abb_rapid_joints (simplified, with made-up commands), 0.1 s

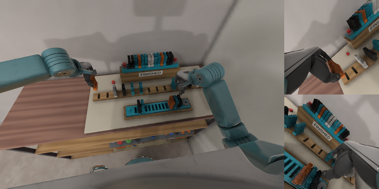R joints 17 24 -8 123 17 -92 20, 466 -260 908, 0 1 -100, 100 -1 0, 40, tips 15 9 124, 16 84 125, 6 43 74. L joints 87 45 -91 109 45 -71 73, 538 180 958, 0 0 -100, -100 0 0, 29, tips 15 -17 124, 15 -76 125, 6 -45 63. Torso joints 325. Base. Camera 133 -11 1369, 56 -9 -82, -15 -99 0
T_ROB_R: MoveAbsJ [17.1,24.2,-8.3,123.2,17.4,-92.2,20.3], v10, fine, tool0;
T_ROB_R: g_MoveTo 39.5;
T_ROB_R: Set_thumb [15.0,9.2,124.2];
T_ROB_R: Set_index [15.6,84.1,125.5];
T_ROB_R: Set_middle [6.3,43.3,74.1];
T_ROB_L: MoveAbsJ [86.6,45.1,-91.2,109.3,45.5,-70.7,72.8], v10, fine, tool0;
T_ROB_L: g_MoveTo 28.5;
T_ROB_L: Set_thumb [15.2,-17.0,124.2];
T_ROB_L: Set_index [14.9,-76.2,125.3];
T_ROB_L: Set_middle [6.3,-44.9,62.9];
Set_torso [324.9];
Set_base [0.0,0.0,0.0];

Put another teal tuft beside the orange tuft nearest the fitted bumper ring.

T_ROB_R: MoveAbsJ [21.4,23.9,-8.6,118.0,18.3,-91.4,18.9], v300, fine, tool0;
T_ROB_R: g_MoveTo 39.2;
T_ROB_R: Set_thumb [15.0,9.7,123.9];
T_ROB_R: Set_index [15.6,84.3,125.5];
T_ROB_R: Set_middle [6.3,43.4,74.2];
T_ROB_L: MoveAbsJ [85.9,39.3,-90.5,112.7,43.4,-77.4,79.1], v300, fine, tool0;
T_ROB_L: g_MoveTo 13.0;
T_ROB_L: Set_thumb [16.2,-32.7,121.3];
T_ROB_L: Set_index [16.9,-60.4,122.4];
T_ROB_L: Set_middle [6.3,-44.9,62.8];
